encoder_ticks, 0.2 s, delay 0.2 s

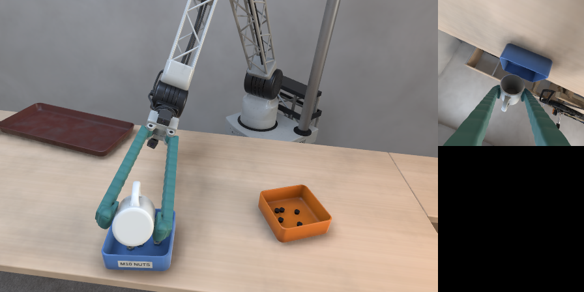R joints -20 32 116 -36 -52 2, 1011 551 127, 65 73 -19, -75 59 -29, 80. Torso joints 175. Camera 1195 986 602, -56 -63 -54, -77 63 7
1819,2410,3367,1635,1460,2066,80,175

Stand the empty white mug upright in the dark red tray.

1882,2360,3392,1539,1494,1975,71,175
